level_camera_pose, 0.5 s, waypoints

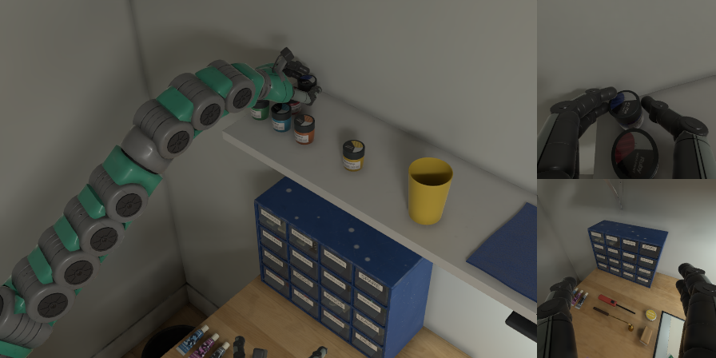R -34 1036 694, 29 36 88, 95 -6 -29, 126, tips 0 -75 146, 12 74 147, -12 74 147. L 38 848 1231, 64 43 64, 57 30 -77, 35, tips 0 27 146, 12 -20 145, -12 -30 147. Camera 2204, -3 67 74, 100 5 0
R491759424529536588595494471126t500500500i500500500m500500500 L510712558564543564557530423035t500500500i500500500m500500500

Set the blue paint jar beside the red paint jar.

R492759423529536588595494471126 L510712558564543564557530423049t500506500i500488501m500497499
